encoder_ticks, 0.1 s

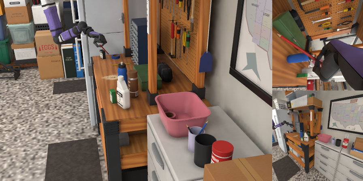R joints -41 6 116 2 -59 -43, 437 361 1165, 65 3 -76, 28 92 27, 0, tips 18 39 104, 20 53 103, 7 32 71, -8 29 64, -17 31 57. Torso joints 476. Base. Camera 2597 132 1857, -88 20 -44, 23 97 -3
1578,2117,3372,2071,1381,1564,0,18,39,104,20,53,103,7,32,71,-8,29,64,-17,31,57,476,0,0,2048

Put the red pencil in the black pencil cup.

1591,2126,3404,2016,1364,1507,0,18,46,100,21,48,100,7,32,70,-8,28,64,-17,31,57,476,0,0,2048
